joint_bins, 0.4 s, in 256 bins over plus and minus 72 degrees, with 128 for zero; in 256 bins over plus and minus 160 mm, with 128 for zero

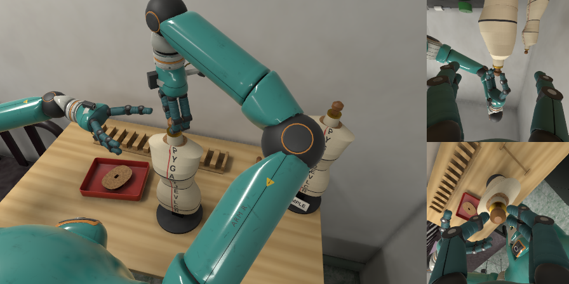R joints 131 55 -73 89 123 -107 -157, 405 -90 401, 1 1 -100, -69 -73 -1, 29, tips 0 -24 145, 12 23 147, -12 23 147. L joints 65 70 -43 115 -16 36 15, 409 29 337, -5 -100 0, 100 -5 1, 126, tips 0 75 146, 12 -74 147, -12 -74 146. Torso joints 469. Base. Camera -56 -313 834, 69 19 -70, 31 -95 5

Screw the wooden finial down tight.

128 128 127 128 128 128 133 13 128 131 128 128 124 128 128 124 128 128 128 128 128 128 128 128 254 128 128 128 128 128 128 128 128 128 128 128 128 128
